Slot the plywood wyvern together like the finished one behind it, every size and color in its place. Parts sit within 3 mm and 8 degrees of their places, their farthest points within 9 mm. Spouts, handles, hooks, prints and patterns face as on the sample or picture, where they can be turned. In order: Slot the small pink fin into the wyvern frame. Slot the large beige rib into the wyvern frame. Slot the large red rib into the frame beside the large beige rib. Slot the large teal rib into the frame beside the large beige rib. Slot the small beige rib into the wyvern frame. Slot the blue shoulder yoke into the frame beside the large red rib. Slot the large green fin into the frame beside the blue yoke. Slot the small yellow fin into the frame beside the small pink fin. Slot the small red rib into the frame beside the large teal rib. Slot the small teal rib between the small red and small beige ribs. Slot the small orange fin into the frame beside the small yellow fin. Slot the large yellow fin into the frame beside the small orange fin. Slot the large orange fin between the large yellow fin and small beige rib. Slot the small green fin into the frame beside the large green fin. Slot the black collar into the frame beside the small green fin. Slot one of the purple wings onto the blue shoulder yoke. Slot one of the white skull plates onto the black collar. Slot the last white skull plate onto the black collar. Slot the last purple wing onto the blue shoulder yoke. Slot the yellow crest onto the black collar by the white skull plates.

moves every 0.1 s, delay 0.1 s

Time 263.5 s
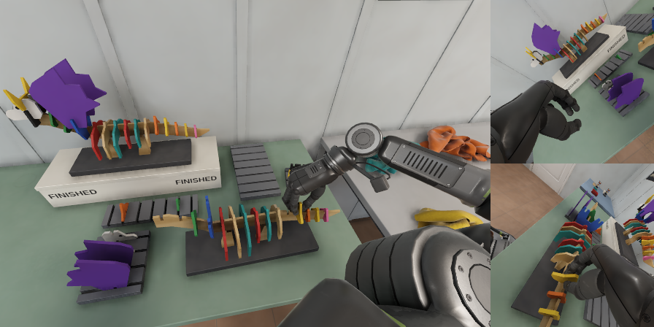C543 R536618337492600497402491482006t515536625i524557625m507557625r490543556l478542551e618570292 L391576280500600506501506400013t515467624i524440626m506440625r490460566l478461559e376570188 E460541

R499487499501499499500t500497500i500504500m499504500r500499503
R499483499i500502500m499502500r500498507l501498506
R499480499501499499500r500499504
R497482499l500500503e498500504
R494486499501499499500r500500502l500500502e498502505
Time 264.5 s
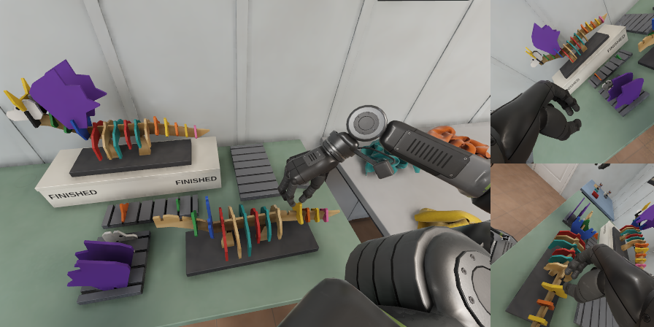C543 R533608336494600499402494480012t515533625i524561626m506561625r490541565l479539559e617569295 L391577280500600506501506400013t515467624i524440626m506440625r490460566l478461559e376570188 E460541

R502507501r500499501
R501507501
R500509500
R500510500t499498500
hold
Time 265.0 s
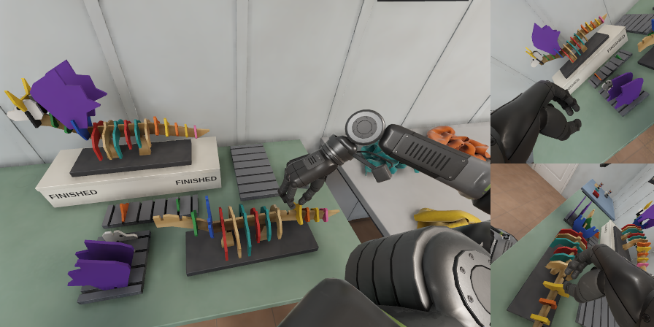C543 R534611336494600499402494480011t516535624i524561626m506561625r490540566l479539559e617569295 L391577280500600506501506400013t515467624i524440626m506440625r490460566l478461559e376570188 E460541

Rt499497501
Rt499496501
hold
R500503501t499495501
R499506501
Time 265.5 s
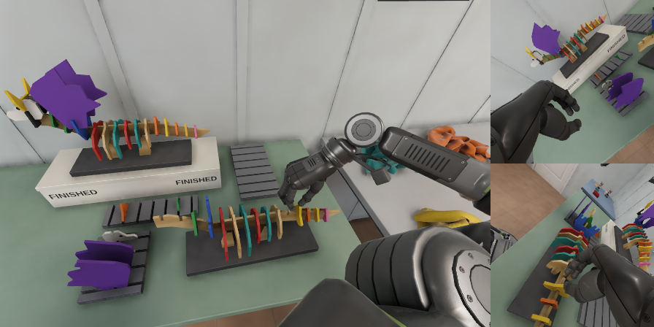C543 R534612336494600499402494480011t515535624i524561626m506561625r490540566l479539559e617569295 L391577280500600506501506400013t515467624i524440626m506440625r490460566l478461559e376570188 E460541

R499507501
hold
Rt499495502
hold
hold
R500497501
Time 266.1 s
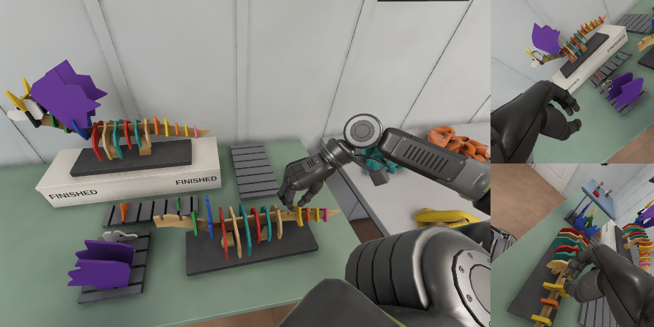C543 R534612336494600499402494480011t515534624i524561626m506561625r490540566l479539559e617569295 L391577280500600506501506400013t515467624i524440626m506440625r490460566l478461559e376570188 E460541

R500487501t500494501
R498471502500500500500t500499500e498501505
R496461501t501503499e496500510
R489463501
R480471502
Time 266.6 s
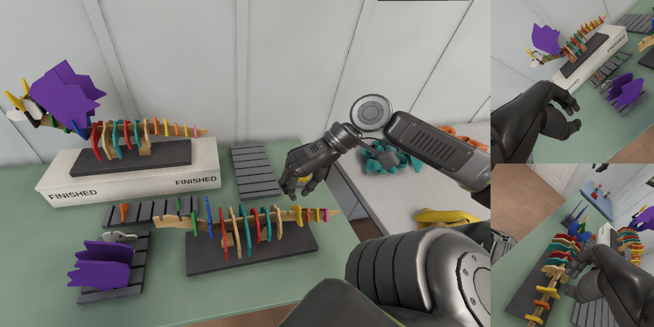C543 R532599337494600499402494480014t515532625i524561626m506561625r490540566l479539559e616569299 L391577280499600506501506400013t515467624i524440626m506440625r490460566l478461559e376570188 E460541

R470482504
R461491505
R453501506
R447507507
R446512507
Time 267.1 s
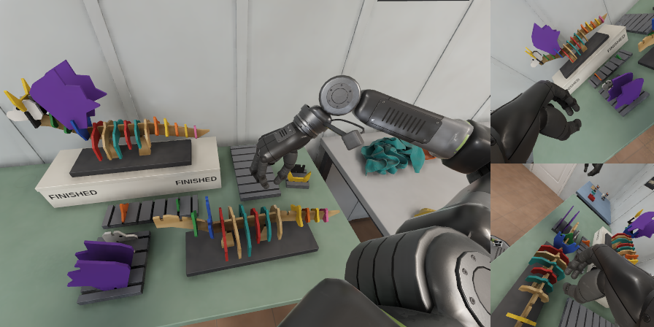C543 R511595339495600498402494480013t515533625i524561626m506561625r490540566l479539559e606558317 L391577280499600506501506400013t515467624i524440626m506440625r490460566l478461559e376570188 E460541

R445514507
R445515507
R444515508501501501500
R445515507e451484533
R446515507e448487530
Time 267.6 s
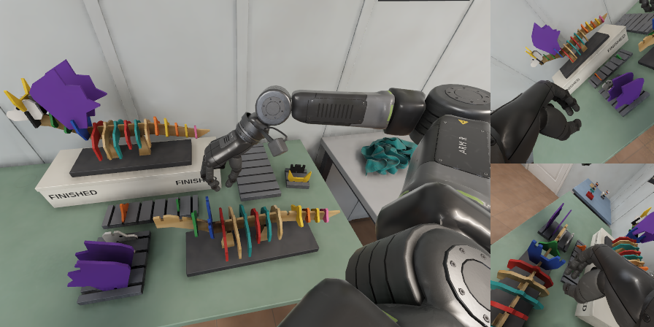C543 R482603342495600498402495480013t515533625i524561626m506561625r490540566l479539559e584549338 L391577280499600506501506400013t515467624i524440626m506440625r490460566l478461559e376570188 E460541

R446514507e448488525
R446515507
R446515508
R446514508500501501500
R447514507
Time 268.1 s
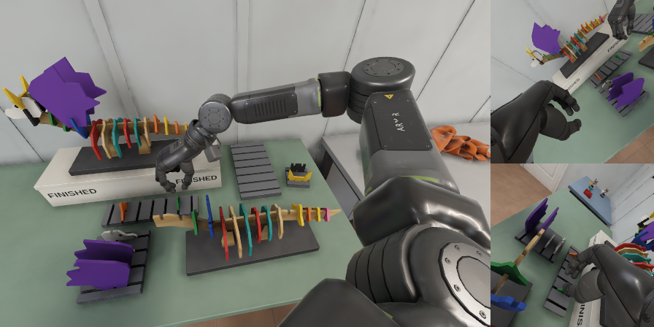C543 R454610346495600498402495481013t515533625i524561626m506561625r490540566l479539559e555545348 L391576279500600506501506400013t515467624i524440626m506440625r490460566l478461559e377570188 E460541

R447514507501501501500
R448514507
R447515508e443512498
R447516508
R449518508
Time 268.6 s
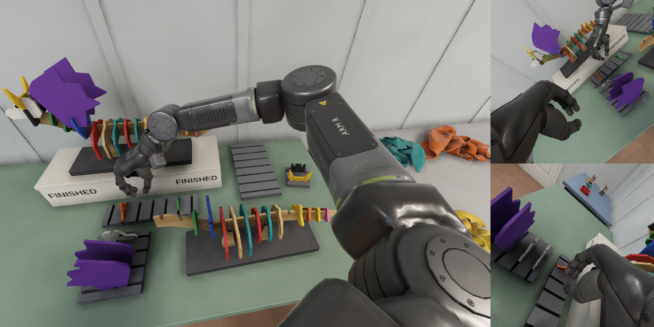C543 R426619349495600498402494481013t515533625i524561626m506561625r490540566l479539559e526551348 L391576279500600506501506400013t515467624i524440626m506440625r490460566l478461559e377570188 E460541

R457523506
R468526506
R482525505
R493520503
R500512501500501501500
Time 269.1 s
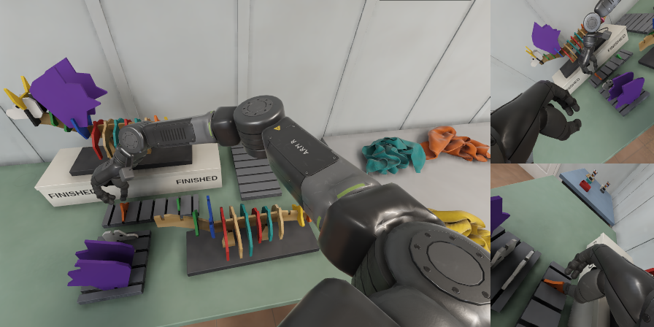C543 R411631351495600499402494481013t515533625i524561626m506561625r490540566l479539559e510563343 L391576279500600506501506400013t515467624i524440626m506440625r490460566l478461559e377570188 E460541

hold
R502499501
hold
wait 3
R503499500
R504499499
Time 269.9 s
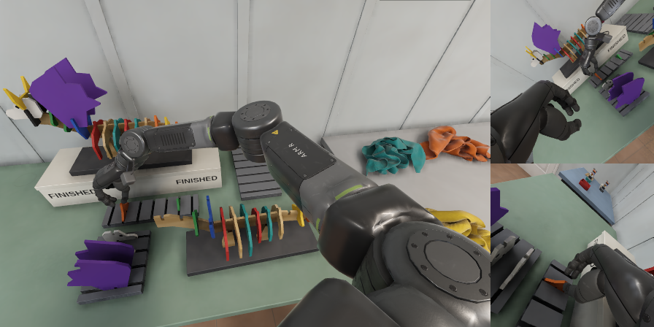C543 R411632351494600499402494482013t515533625i524561626m506561625r490540566l479539559e510564343 L391576279500600506501506400013t515467624i524440626m506440625r490460566l478461559e377570188 E460541

hold
hold
hold
R501506501e495501498
R501514501501500499500e494506496
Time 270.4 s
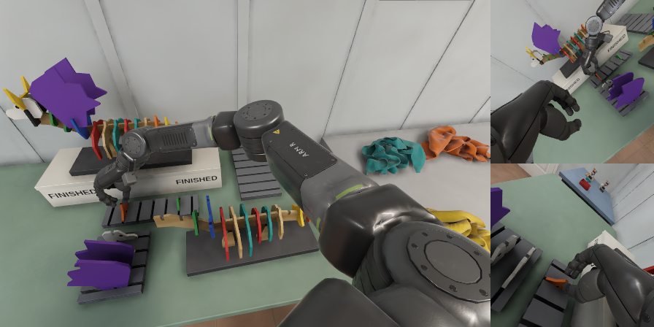C543 R411633351494600499402494482013t515533625i524561626m506561625r490540566l479539559e510564343 L391576279500600506501506400013t515467624i524440626m506440625r490460566l478461559e377570188 E460541

R501517501e495511496
R501516500500500500500t500503500i500496500m500498500e498512496
R501510500t500505500i500494500m500495500e499507497
R501504500t500505500i500494500
Rt500505500i500493500m500495500
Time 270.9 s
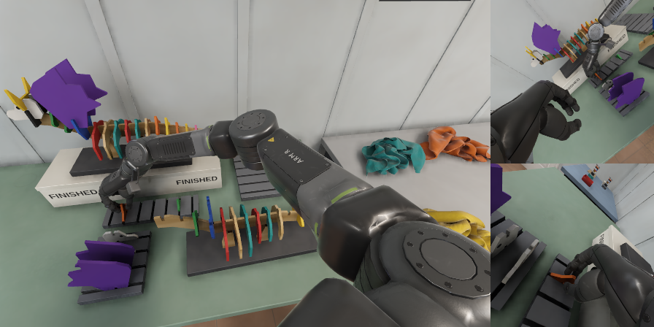C543 R411641352495600499402495482007t515536625i524557626m506558625r490540566l479539559e508569341 L391577279500600506501506400013t515467624i524440626m506440625r490460566l478461559e377570187 E460541

R501497499t500501500i500497500m500495500
R501494499i499499499m500495500
R502490500t500507498i499494498m500498499
R503482500t502517494i498491497m499496497r500501498l500501498
R506475501t503525490i497488496m499493495r500500497l501500497
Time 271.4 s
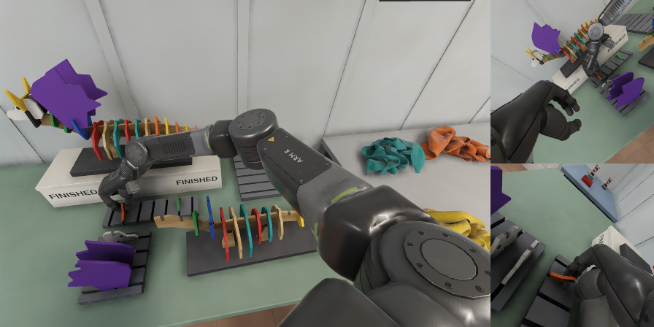C543 R411638352495600499402495482003t515536625i524553626m507554626r490540566l479539559e509566342 L391577279500600506501506400013t515467624i524440626m506440625r490460566l478461559e377570187 E460541

R519472503t503525490i497488495m499490494
R535475506r500500497l501500498
R546479507t503523491i497487495r500500497l500500498e545480514
R551483507i496489495l500500498e550481511
R552484506r500500497l500500498
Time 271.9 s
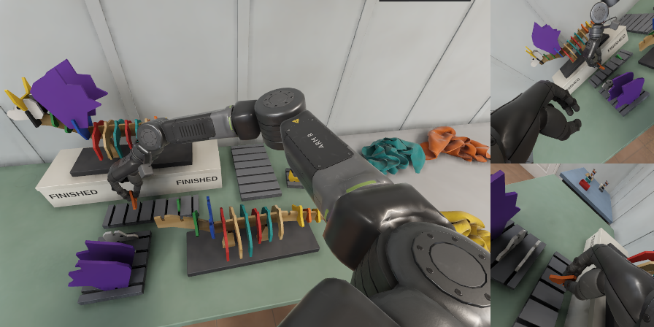C543 R426626354494600500402494482000t514538624i525552626m507555625r490540561l479539555e528556349 L391577279500600506501506400013t515467624i524440626m506440625r490460566l478461559e377570187 E460541

R554485506
R554485504500499500500t504523490r500501497l500501498
R553485503
R553484501e551491493
R553484499t504522491i497488495m498489494r500501498l500501499
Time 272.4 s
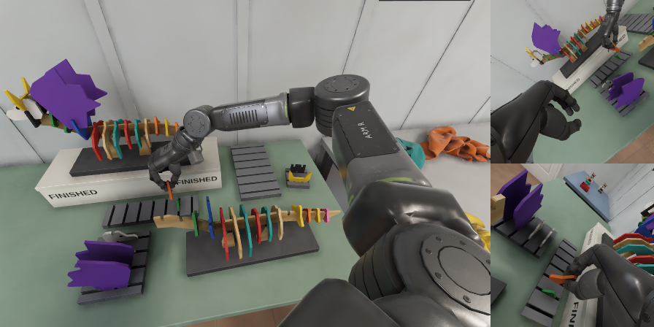C543 R454619357494600500402494481000t514539624i524553626m507555625r490541558l479540553e556552348 L391577279500600506501506400013t515467624i524440626m506440625r490460566l478461559e377570187 E460541

R552485495
R553486493499499499500
R552484491r499501499l500501499
R551484489
R550484487
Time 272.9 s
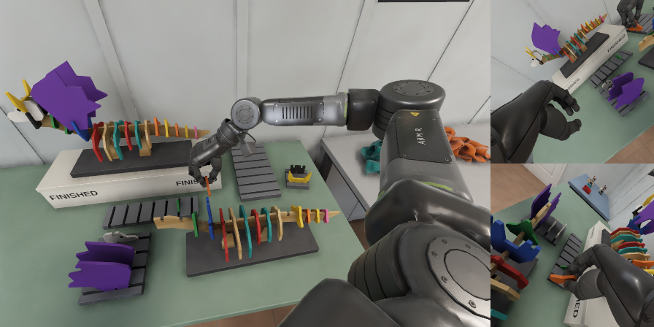C543 R481612354494600499402494481000t514539624i525553626m505555625r490542556l478541551e582552339 L391578280500600506501506400013t515467624i524440626m506440625r490460566l478461559e377571187 E460541

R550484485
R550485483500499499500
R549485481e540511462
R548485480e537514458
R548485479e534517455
